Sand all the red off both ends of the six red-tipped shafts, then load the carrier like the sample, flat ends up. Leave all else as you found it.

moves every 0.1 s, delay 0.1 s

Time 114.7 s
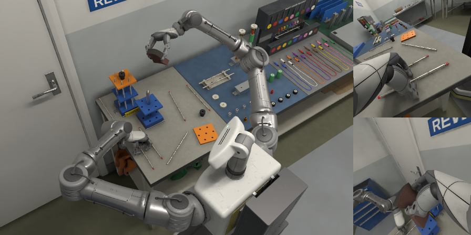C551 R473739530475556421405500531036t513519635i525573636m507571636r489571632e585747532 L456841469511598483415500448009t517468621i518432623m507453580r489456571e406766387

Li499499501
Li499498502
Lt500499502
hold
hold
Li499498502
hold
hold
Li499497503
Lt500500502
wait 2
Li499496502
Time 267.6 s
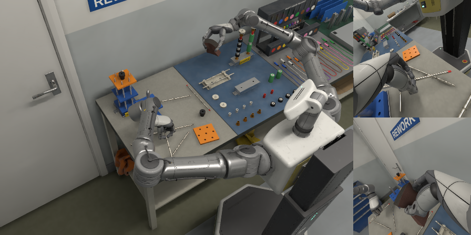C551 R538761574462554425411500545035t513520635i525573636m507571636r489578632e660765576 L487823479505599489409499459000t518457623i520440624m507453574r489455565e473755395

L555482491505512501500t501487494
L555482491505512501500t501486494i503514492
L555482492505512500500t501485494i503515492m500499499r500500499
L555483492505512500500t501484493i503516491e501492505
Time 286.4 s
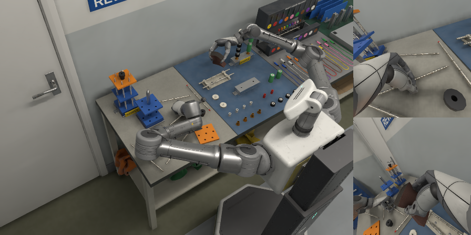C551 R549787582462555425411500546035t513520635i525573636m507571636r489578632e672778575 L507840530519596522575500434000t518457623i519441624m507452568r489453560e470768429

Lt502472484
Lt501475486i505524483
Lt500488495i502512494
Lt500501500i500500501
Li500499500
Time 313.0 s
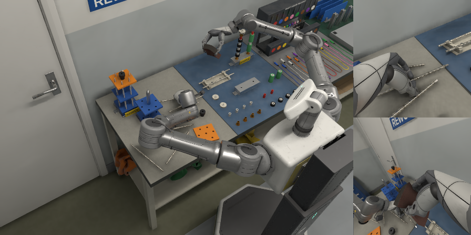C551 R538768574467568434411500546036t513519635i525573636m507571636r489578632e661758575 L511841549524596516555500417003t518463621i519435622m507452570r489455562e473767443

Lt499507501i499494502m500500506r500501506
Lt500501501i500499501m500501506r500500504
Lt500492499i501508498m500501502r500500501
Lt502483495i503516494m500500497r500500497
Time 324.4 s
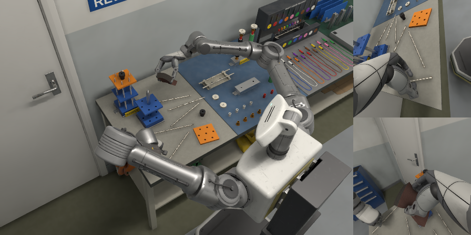C551 R483768523477568430405500531036t513519635i525573636m507571636r489578632e606750544 L472829450488595472466469411009t517467622i518431624m506453580r489457572e453705388

L491503510504510492500e487521494
L491504510506511490500e469548468
L488504508506511488500
L486504509506511487500
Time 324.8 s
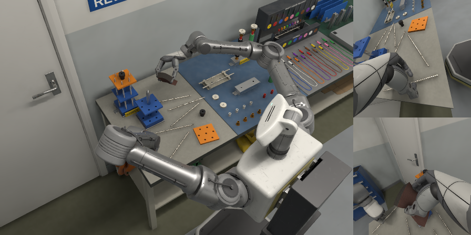C551 R483768523477568430405500531036t513519635i525573636m507571636r489578632e606750544 L468830454496597476451477416009t517467622i518431624m506453580r489457572e449712386

L487504511506511487500
L490504511506510488500
L492503509505508490500
L495501505503505494500
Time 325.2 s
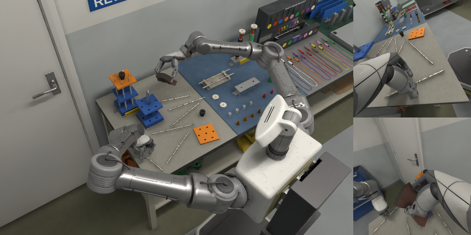C551 R483768523477568430405500531036t513519635i525573636m507571636r489578632e606750544 L462832459512598485435496424009t517467622i518431624m506453580r489457572e440736377

hold
hold
hold
L501499500
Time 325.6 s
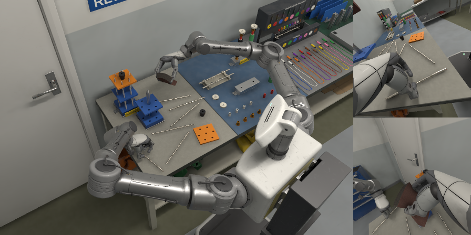C551 R483767522477568430405500531036t513519635i525573636m507571636r489578632e606750544 L461833460515598486433500426009t517467622i518431624m506453580r489457572e440738377

Le498511499
L501499500e496522492
Le495532487
Le496533487
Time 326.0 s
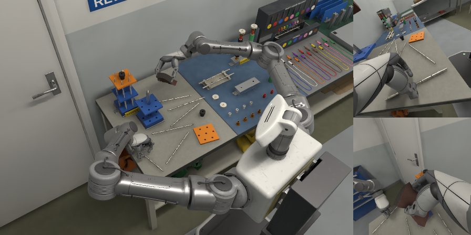C551 R483768523477568430405500531036t513519635i525573636m507571636r489578632e606750544 L461833460515598486432500426009t517467622i518431624m506453580r489457572e439741375

Le497535489
Le498534490
Re496503500 Le500536491
Le501536492
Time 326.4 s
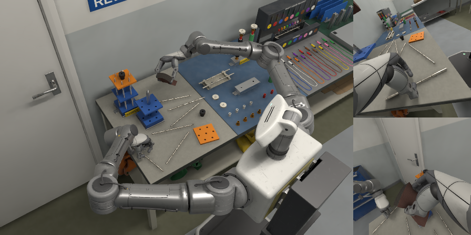C551 R483768522477568430405500531036t513519635i525573636m507571636r489578632e606750544 L461833460515598486433500426009t517467622i518431624m506453580r489457572e438758367

Le502531495
hold
hold
L501499500500500500500
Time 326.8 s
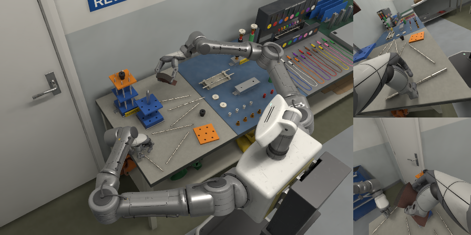C551 R482767522477568430405500531036t513519635i525573636m507571636r489578632e606750544 L461833460515598486433500426009t517467622i518431624m506453580r489457572e439765365

L501499500
hold
L502505500
L503512500
L502516500
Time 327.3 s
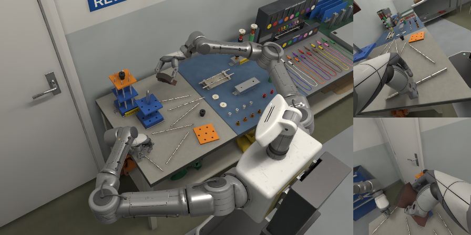C551 R483768522477568430405500531036t513519635i525573636m507571636r489578632e606750544 L461833460515598486433500426009t517467622i518431624m506453580r489457572e439766365

L501516500
L501514499
L502511499
L502506500
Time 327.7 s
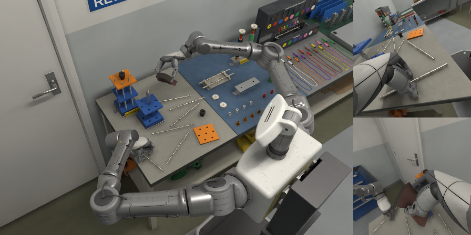C551 R483768522477568430405500531036t513519635i525573636m507571636r489578632e606750544 L462840461515598486433500426009t517467622i518431623m506453580r489457572e439770366

L501505499
L501505499
hold
hold
hold
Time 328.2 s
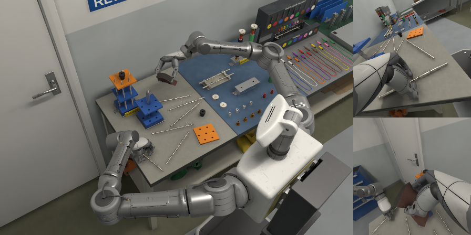C551 R483767522477568430405500531036t513519635i525573636m507571636r489578632e606750544 L462841461515598487433500426008t517467622i519432623m506453580r489457572e439770367

Li500500502
hold
Li499499502
hold
Lt500499501
hold
hold
Li499498502
Lt500500502
hold
Li499497503
hold
hold
hold
hold
Li498497502
Li498496502
Lt500501501
hold
hold
hold
hold
hold
Lt499502501i498495502
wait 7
Lt499503501
Li498494503
hold
hold
hold
hold
hold
hold
Li498493503
hold
hold
hold
hold
hold
hold
Lt499504502
Li497492504
hold
hold
hold
L501505499
hold
Li497491504
hold
hold
Lt500499501i499499502
Lt501495500i501504501
Li501505500
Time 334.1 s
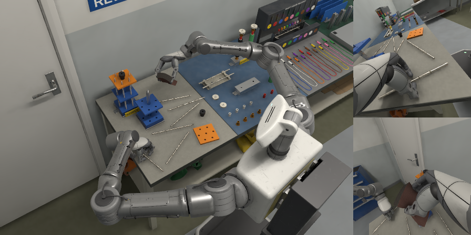C551 R483767522477568430405500531036t513519635i525573636m507571636r489578632e606750544 L462840461515598487433500426008t517467622i518432624m506453580r489457572e439770367

Lt501495500
Lt501495500i500505500
Li500504501
hold
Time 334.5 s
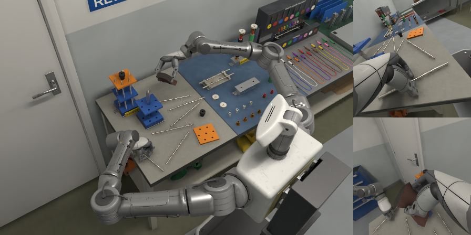C551 R483767523477568430405500531036t513519635i525573636m507571636r489578632e606750544 L462841461515598487433500426000t518462622i519437623m506453580r489457572e439770367

Lt501497501i500503501
Lt500499500i500501500
Lt501493497i501506497m500500499r500500498
Lt500497498i500503498m500500498r500500497
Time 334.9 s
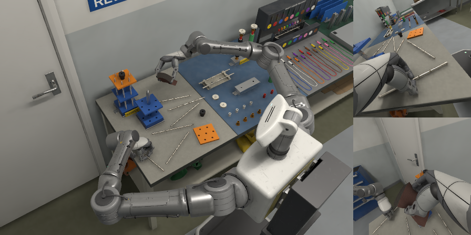C551 R483767523477568430405500531036t513519635i525573636m507571636r489578632e606750544 L462841461515598487433500426000t518459622i519439623m506453580r489457572e439770367

Lt500496499i500504499
Lt500497500i500503500m500500498
hold
hold
R500488503497500501500 L501499498
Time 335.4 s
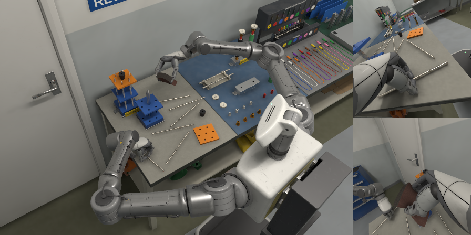C551 R483767522477568430405500531036t513519635i525573636m507571636r489578632e606750544 L462841461515598486433500426000t518458621i519440622m507453577r489457569e439770367

R499475507493500503500 L501493498
R498462510489500504500 L501485498
R498457512487500504500e487494498 L501475500500499500500t500496499i501504499r500499499
R498453513487500505500 L501466503499494499500t500495498i501505498m500499499
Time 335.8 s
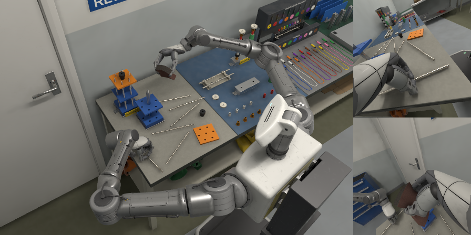C551 R481756525475559423405500531036t513519635i525573636m507571636r489577632e604750544 L462837461515598486433500426000t518458622i519440623m507454577r489457569e439769366

R498454512487500505500 L502461506498488498500t500494498i501506498m500499498r500499498
R498460510488500504500 L503465508498484496500t501493498i501507497r500500498
R499468509490500503500 L502470510498481496500t500492497
R500482505494500502500 L502474510497481496500t500491496i501509495m500500499e499484498
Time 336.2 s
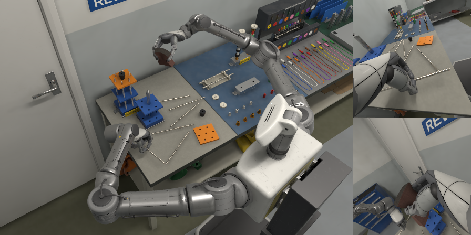C551 R480737530472542413405501531036t513519635i525573636m507571636r489577632e599747543 L463822464522597487450500414000t518458622i520440624m507453575r489456566e439760363

R501492501 L502474510498481496500t501490496i502510495e499483498
L503475510499481495500t501489496
L503475510499480495500t501488495i502511494
L502475509499480495500t501487495i502513493r500500499
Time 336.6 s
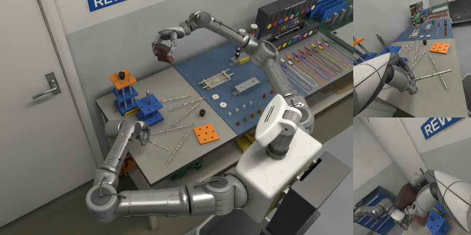C551 R480735531472539412405500531036t513519635i525573636m507571636r489578632e598747543 L463813468530595491472500404000t518457622i520440624m507453574r489456566e439755362

R501500500 L502475509499481496500t501487494i502514492m500500499
L502474509500481496500t501486494
L503474509500481495500t501486494i500515491r500499499
L504474509501481495500t501485493i500516490
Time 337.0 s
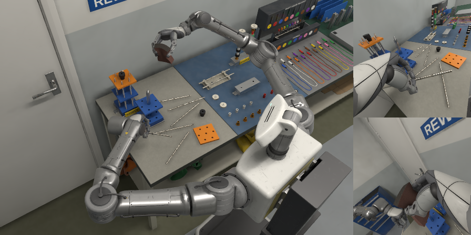C551 R480735531472539412405500531036t513519635i525573636m507571636r489578632e598747543 L464802473539592501502500400000t518457622i523441624m507453573r489456565e439748359

L503475508501480495500t502484493i499517490m500500499
L503475509501480495500t502483492i498517489
L503475509501480495500t503482492i501518489r500500499
L503475509501481496500t503481491i502519488m500500499
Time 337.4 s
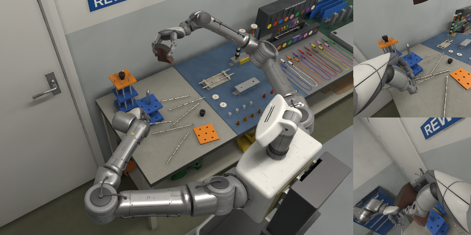C551 R480735531472539413405500531036t513519635i525573636m507571636r489578632e598747543 L465793477543590511526500404000t518457623i521440624m507453572r489455564e440745357

L504474508502481496500t503480490i503520487
L504474508503480496500t503479489e500496503
L504475508503480496500t503478489i504520487m500500499r500500499e500496506
L505475509503481496500t503478488i504521486e499498509
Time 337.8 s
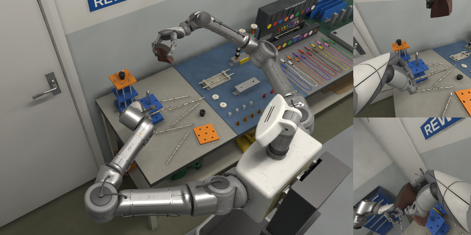C551 R480735531472539413405500531036t513519635i525573636m507571636r489578632e598747543 L466783481542587526552500414000t518457623i519441624m507453572r489455564e440743357

L505475509503481496500t503477488e499498512
L504475509503481496500t504476487i505522485m500499499
L504475509503481496500t504476487i505523484r500499499
L505475509504481497500t504475487
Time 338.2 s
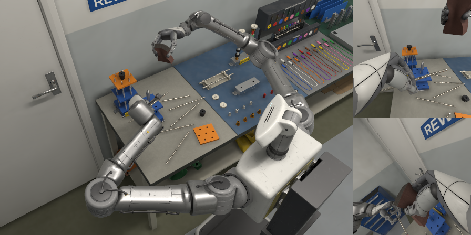C551 R480735531472539413405500531036t513519635i525573636m507571636r489578632e598747543 L467772485538583540573500431000t518457623i519441624m507452570r489455563e440741361

L506475508504480497500t504474486i506524484m500500499
L506474509504480498500t504474485i506524483
L505475509504481498500t504473484i506525482r500500499
L505478508504483498500t504472484m500500499
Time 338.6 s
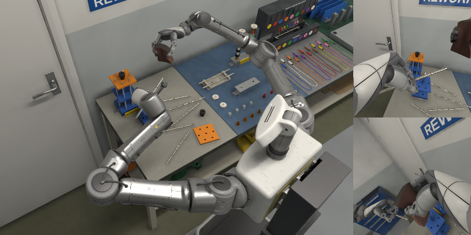C551 R480735531472539413405500531036t513519635i525573636m507571636r489578632e598747543 L468762490528579554589500454000t518457623i519441624m507452569r489454562e440739369

L504482506503486499500t504472484i506526481
L503489503502492500500t504471483
Lt504471483
L501499499500500500500t504471483i506526480r500499499
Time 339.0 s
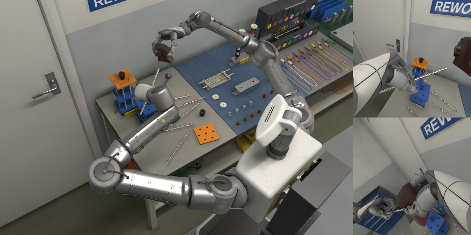C551 R480735531472539412405500531036t513519635i525573636m507571636r489578632e598747543 L469756492519576561595500469000t518457623i519441624m507452568r489454561e440736377

Lt504471483m500500499
Lt504471483
Lt504471483e499508504
Lt504471483e498517508
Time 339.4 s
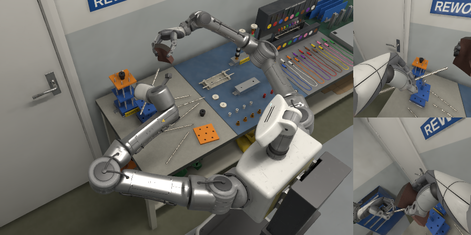C551 R480735531472539413405500531036t513519635i525573636m507571636r489578632e598747543 L468756492520577561595500469000t518457623i519441624m507452568r489453560e440736377

Lt504471483e498521510
Lt504471483
L501499499500500500500t504471483
Lt504471483
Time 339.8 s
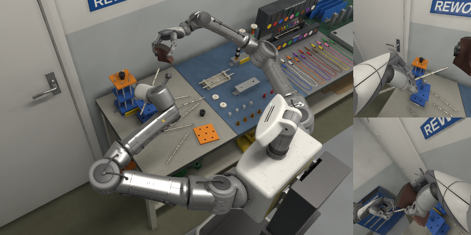C551 R480736531472539413405500531036t513519635i525573636m507571636r489578632e598747543 L468756492520577561595500469000t518457623i519441624m507452568r489453560e439742379

Lt504471483
Lt504471483
R501500498 L501499500t504471483
R500506494497500502500 Lt504471483
R499513489493501503500 Lt504471483
R499517487491502503500e505520503 Lt504471483
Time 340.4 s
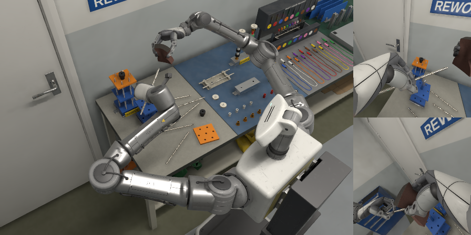C551 R480736530472538412405500531036t513519635i525573636m507571636r489578632e598748543 L468756492520577561595500469000t518457623i519441624m507452568r489453560e439742380

R499517486491502503500e506519503 Lt504471483
R497514483492501503500e503517501 Lt504471483
R494510481493500502500 Lt504471483
R484505486493500503500 Lt504471483
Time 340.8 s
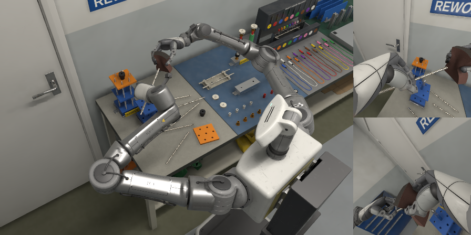C551 R478743525468526409406500533036t513519635i525573636m507571636r489578632e602756544 L469756492520577561595500469000t518457623i519441624m507452568r489453560e439742380

R477505494491500504500 Lt504471483
R491504496489500504500 Lt504471483
R514502493488500504500 Lt504471483
R530501490488500504500 Lt504471483
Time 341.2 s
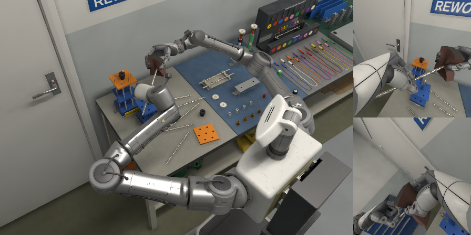C551 R472745521468513406405500533036t513519635i525573636m507571636r489577632e597762542 L468756492520577561595500470000t518457623i519441624m507452568r489453560e439742380

R532500490488500505500 Lt504471483
R511501497488500504500 Lt504471483
R487502505489499504500 Lt504471483
R471502509492499503500 Lt504472483
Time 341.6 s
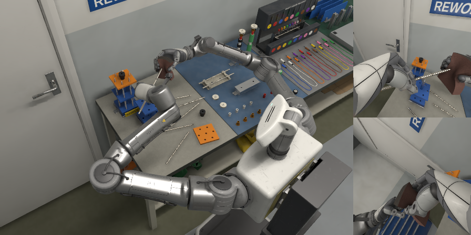C551 R482744518467495406406500533036t513520635i525573636m507572636r489578632e606771543 L469756492520577561595500469000t518457623i520441624m507452568r489453560e439742379

R471501509e467504491 L499500499t504472483
R492498502 Lt504472483
R516497493 Lt504471483i506526481
R531499489 Lt504471483
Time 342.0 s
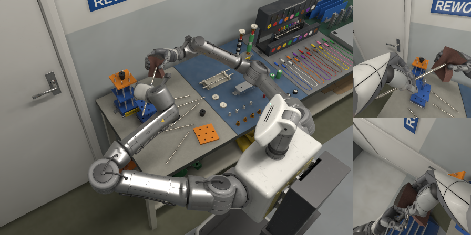C551 R473745521468488406405500532036t513520635i525573636m507571636r489577632e599775541 L468757492520577561595500470000t518457623i519441624m507452568r489453560e439742380

R531498489 Lt504472483
R510499497 Lt504472483
R486499504 Lt504472484
R471500508 Lt504472484
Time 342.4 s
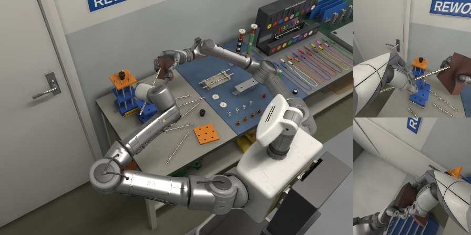C551 R482744519467488406406500533036t513520635i525573636m507572636r489578632e606775543 L469756492520577561595500469000t518457623i520441624m507452568r489453560e439742379

R471500508 Lt504472484
R492499502e489497498 Lt504472484
R516498494 Lt504472483
R531498490 Lt504471483
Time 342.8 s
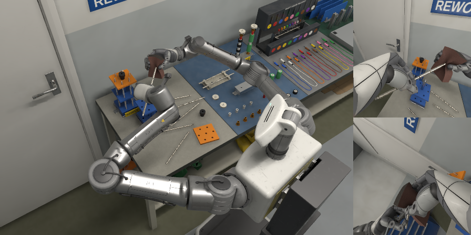C551 R472745521468488406405500532036t513519635i525573636m507571636r489577632e596775540 L468757492520577561595500470000t518457623i519441624m507452568r489453560e439742380

R531498489 Lt504472483
R510499496 Lt504472483
R486499504 Lt504472483
R471500509 Lt504472484
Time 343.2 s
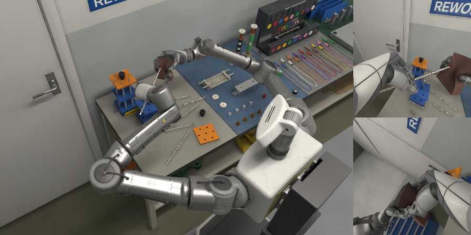C551 R482744519467488406406500533036t513519635i525573636m507572636r489578632e606775543 L469756492520577561595500469000t518457623i520441624m507452568r489453560e439742379

R472500509 Lt504472484
R492499501502500499500 Lt504472484
R516497493504501499500e515492505 Lt504472483
R531496489505501499500e530489509 Lt504471483
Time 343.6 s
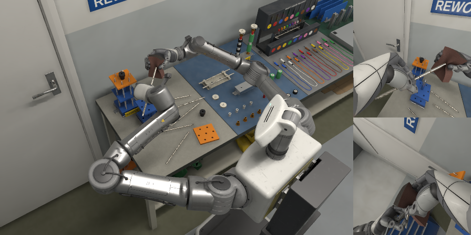C551 R472745522468489406405500532036t513519635i525573636m507571636r489577632e596775540 L468757492520577561595500470000t518457623i519441624m507452568r489453560e439742380

R531497489505500498500e529491507 Lt504472483
R509499496505500498500e506494502 Lt504472483
R485499504505500498500e480492498 Lt504472483
R471499508505499498500 Lt504472484
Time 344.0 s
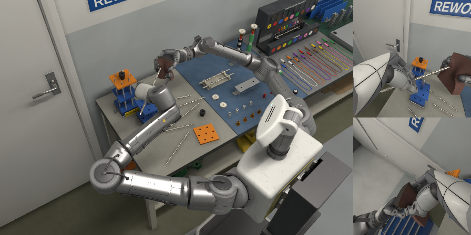C551 R481744519467496406406500533036t513519635i525573636m507572636r489578632e606770543 L469756492520577561595500469000t518457623i520441624m507452568r489453560e439742379

R472498508505500498500 Lt504472483
R493497501505500499500 Lt504472483
R516497493505501499500 Lt503472483
R531498489505501498500 Lt503471483
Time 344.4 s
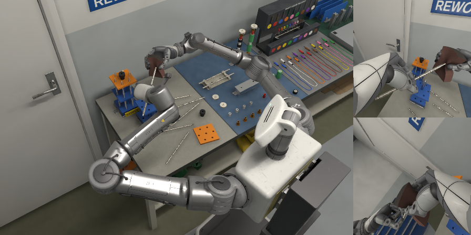C551 R472745521468503405405500532036t513519635i525573636m507571636r489577632e596767542 L468757492520577561595500470000t518457623i519441624m507452568r489453560e439742380

R530498489505500498500 Lt504472483
R510499496 Lt504472483
R487499504502500500500 Lt504472483
R485496513505500498500e479490497 Lt504472484
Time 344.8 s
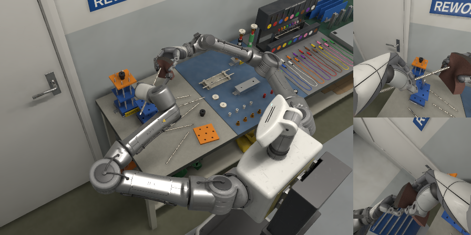C551 R481744518467510406406500533036t513519635i525573636m507572636r489578632e606764544 L469756492520577561595500469000t518457623i520441624m507452568r489453560e439742379

R498494520510500496500e490482499 Lt504472483
R510501523506500498500e499495500 Lt504472483
R512516521498500501500e501516499 Lt504472483
R508533517e500527498 Lt504472483
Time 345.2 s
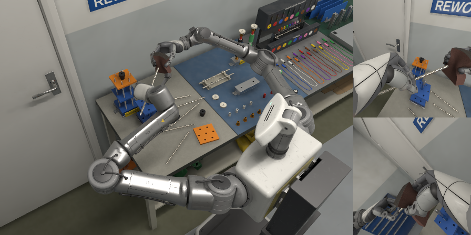C551 R479745527468518407406500533036t513519635i525573636m507571636r489578632e603763544 L469756492520577561595500469000t518457623i519441624m507452568r489453560e439742379

R504541513498500501500e499527497 Lt504472483
R502531506 Lt504472483
R502512501 Lt504472483
Lt504472483
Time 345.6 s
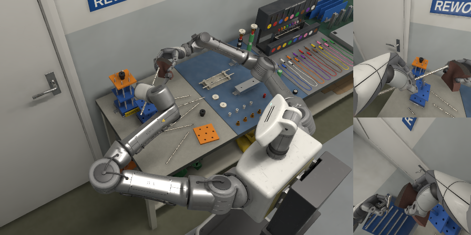C551 R480758532467514407406500533036t513519635i525573636m507571636r489578632e603770543 L468756493520577561595500469000t518457623i519441624m507452568r489453560e439742380

Lt503472483
Lt503472483
Lt503472483
Lt503472483
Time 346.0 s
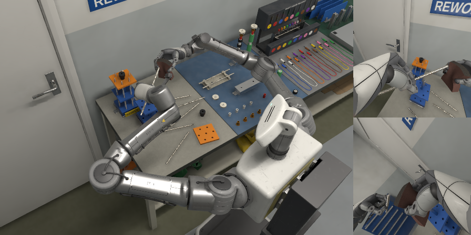C551 R481758531467514407406500533036t513519635i525573636m507571636r489578632e604770543 L469756492520577561595500469000t518457623i519441624m507452568r489453560e439742380

L500499499t503472483
Lt503472483
R501499499 Lt503472483
Lt503472483
Lt503472483
R501502502502500499500 L500502498500502500500t503472483
R500509507507501498500 L499508495499507500500t503472483
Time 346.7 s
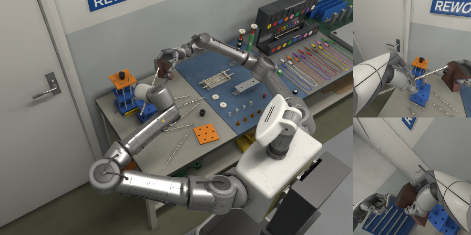C551 R481758531467514407406500533036t513519635i525573636m507571636r489578632e604770543 L468756492520577561595500469000t518457623i519441624m507452568r489453560e439742379

R499515513512503496500 L498514492498512501500t503472483
R498520518516504494500 L497519490497516502500t503472483
R498522520517504493500 L497521490497518502500t503472483
R498524521518504492500 L497523490497519502500t503472483
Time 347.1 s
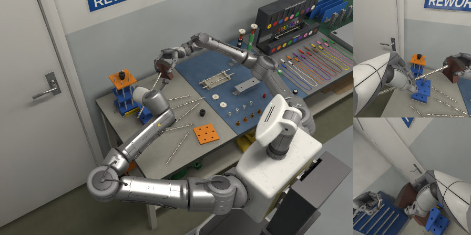C551 R480765537466529411407500536036t513519635i525573636m507571636r489578632e603767543 L468762490527579555590500456000t518457623i519441624m507452568r489453560e439745372

R498524521518505492500 L497523490497519502500t503472483
R498524520518505492500 L497523490497519502500t503472483
R498524520518504492500 L497522490497519502500t503472483
R498524520518504492500e490488499 L497522490497519503500t503472483
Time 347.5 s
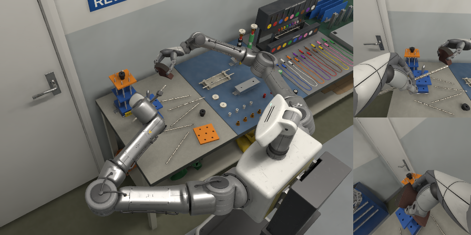C551 R478776546465554423409501542036t513519635i525573636m507571636r489578632e602763544 L467772486538582543575500433000t518457623i519441624m507452568r489453560e439749363

R498525520518504491500e491487498 L497522490498519503500t503472483
R498525520518505491500 L498522491498519503500t503472483
R497525519518505491500 L499522491498519503500t503472483
R497526519517505491500 L498523490499519503500t503472483
